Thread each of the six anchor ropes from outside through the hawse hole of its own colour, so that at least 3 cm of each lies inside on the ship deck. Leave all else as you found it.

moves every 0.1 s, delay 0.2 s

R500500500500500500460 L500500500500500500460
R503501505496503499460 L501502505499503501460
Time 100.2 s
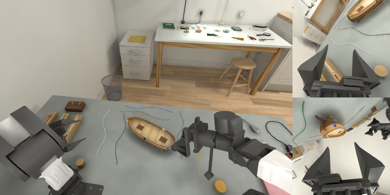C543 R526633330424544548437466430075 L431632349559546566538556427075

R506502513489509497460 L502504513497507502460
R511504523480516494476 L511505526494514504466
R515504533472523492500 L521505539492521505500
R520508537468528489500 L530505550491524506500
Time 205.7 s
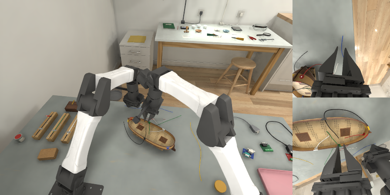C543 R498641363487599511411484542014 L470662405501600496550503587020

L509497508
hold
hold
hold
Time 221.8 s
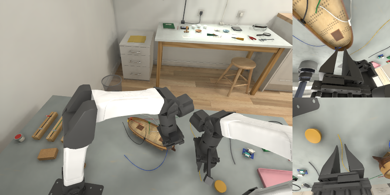C543 R552657311497600494402498519020 L516644341518596479592492539018

hold
L501503496
L505509495497500500500
L509515493498503499500
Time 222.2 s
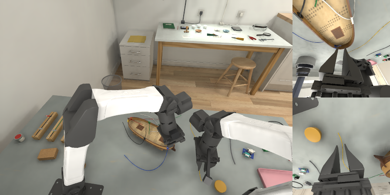C543 R552657312499600495402500520020 L517644340520594474590492542018

L510520492
L509525493499503499500
L508528493
L506527494
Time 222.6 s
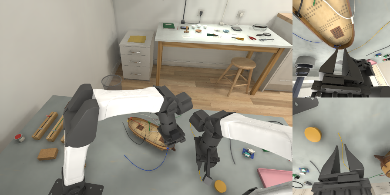C543 R552657312499600495402500520020 L517646338520594474591492541018

L507523497
L507519498499501498500
hold
hold
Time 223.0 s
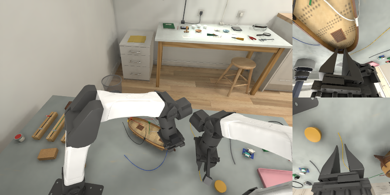C543 R552657312499600495402500520020 L518650338520594474591492541018

hold
hold
hold
L496506497496504500500
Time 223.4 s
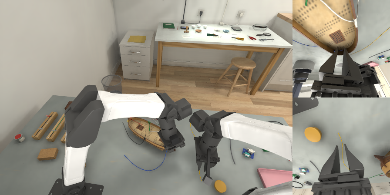C543 R552657312499600495402500520020 L518651338521594474591490541018

L489501498494506501500
L487500498
hold
L490500496495503501500
hold
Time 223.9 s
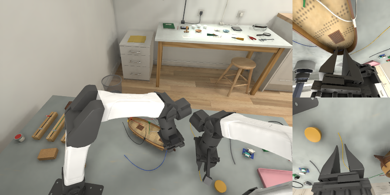C543 R552657312499600495402500520020 L517651339521594472592491538018

hold
L494498496494501499500
L494497496491500498500
L493496497490500497500
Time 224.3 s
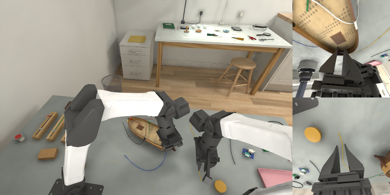C543 R552657312499600495402500520020 L517650339521593470593491536018

L493496497490500497500
L495496496492501497500
hold
hold
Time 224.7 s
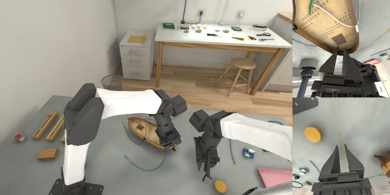C543 R552657312499600495402500520020 L515650339523591465592491538018

L497497495496501499497
L497497496497501500500
L496498496497501500497
L496498497
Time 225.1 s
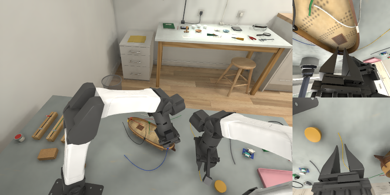C543 R552657312499600495402500520020 L516650339524590463592491537015

L496498497498501500497
hold
L496498497498500500497
hold
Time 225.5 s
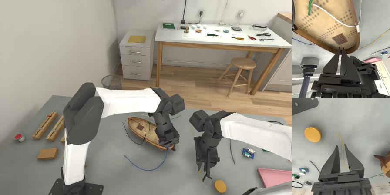C543 R552657312499600495402500520020 L516650339524589462592491537008

L496497498
L497490501500500499500
L498483506501499497500
L494480511
L489479515
L482483516500500498500
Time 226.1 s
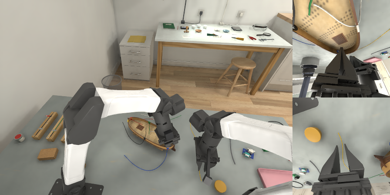C543 R552657312499600495402500520020 L515650339524589462592491537001

L475489513499500499500
L473491510
L473493508
L475495504498502499500
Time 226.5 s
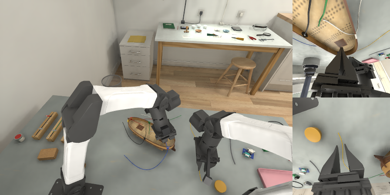C543 R552657312499600495402500520020 L511648344525590463591491539001

L481495502498502499513
L490491502499502498500
L498486502501502496500
L501484501
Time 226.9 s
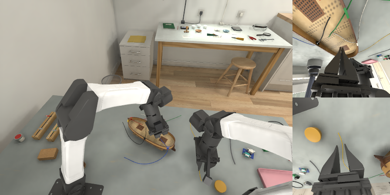C543 R552657312499600495402500520020 L505649348525589463591491539014

hold
L501481501
L501476501
L501468501
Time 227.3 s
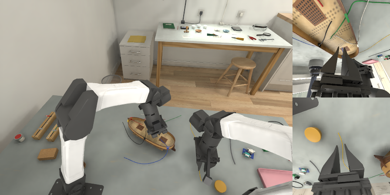C543 R552657312499600495402500520020 L505649348525589463592491538014

L501461501
L499460500
L498463498
L496471496
